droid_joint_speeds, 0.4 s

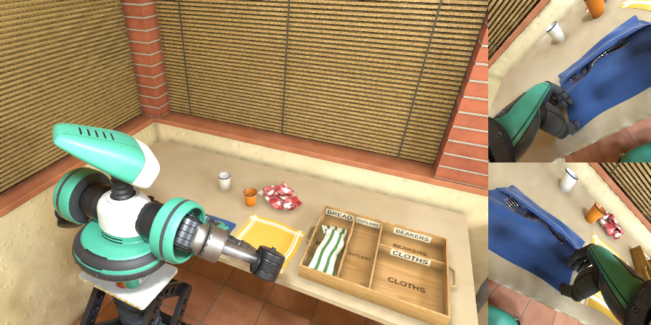R joints 41 56 -76 135 11 -80 80, 359 -120 819, 0 1 -100, 100 0 0, 37, tips 15 21 124, 21 73 125, 4 73 126, -12 73 122, -28 75 109. L joints 13 46 -48 135 3 -82 63, 357 119 817, 0 -1 -100, -100 -1 0, 36, tips 15 -21 124, 21 -72 125, 4 -73 125, -12 -73 121, -27 -75 109. Torso joints 274. Base. Camera -548 -716 1915, 76 38 -54, 44 -90 -1

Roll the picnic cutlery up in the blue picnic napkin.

[-0.02, -0.01, -0.01, -0.03, -0.03, 0.03, 0.01, 0.61, 0.000, 0.000, 0.000, 0.000, 0.000, 0.000, 0.000, 0.000, 0.000, 0.000, 0.000, 0.000, 0.000, 0.000, 0.000, -0.01, 0.00, -0.01, -0.03, -0.02, 0.03, 0.01, 0.62, 0.000, 0.000, 0.000, 0.000, 0.000, 0.000, 0.000, 0.000, 0.000, 0.000, 0.000, 0.000, 0.000, 0.000, 0.000, 0.000, 0.000, 0.000, 0.000]
